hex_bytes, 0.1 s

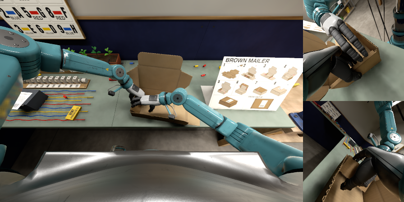R -55 498 275, -42 90 8, -90 -43 12, 89, tips 15 -5 124, 21 98 126, 4 101 125. L -85 522 330, -12 99 2, -98 -12 17, 31, tips 17 -23 124, 21 -68 125, 4 -70 125. Base. Head 0 57. Camera 565, 0 84 54, 100 0 0

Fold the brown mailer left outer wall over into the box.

8008008008008008003AD80080080080C7F87FF7FE7F28017FE8178077F9801801D908027F07F77FE8147FE80080D7F9800800800800800
